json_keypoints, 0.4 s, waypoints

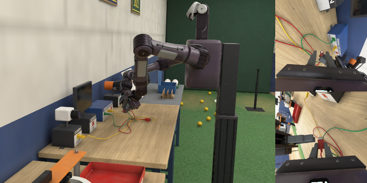R 505 -29 93, -15 75 -64, 56 -47 -69, 20. L 501 13 111, 55 -44 -71, 56 -43 71, 30. Base. Camera 106 1804 558, 17 -97 -18, -98 -18 2
{"right": {"points": [523.9, -119.1, 170.0, 494.3, -19.4, 106.9, 516.5, -38.1, 79.6]}, "left": {"points": [434.7, 66.4, 195.6, 515.0, 2.6, 128.5, 487.3, 24.2, 93.2]}, "base": [0.0, 0.0, 0.000]}

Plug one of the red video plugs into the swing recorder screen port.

{"right": {"points": [492.7, -171.2, 178.6, 516.8, -95.9, 87.8, 525.6, -111.7, 79.2]}, "left": {"points": [413.3, 81.7, 222.6, 495.2, 16.4, 157.6, 464.1, 40.7, 118.1]}, "base": [-0.1, 0.0, 0.000]}
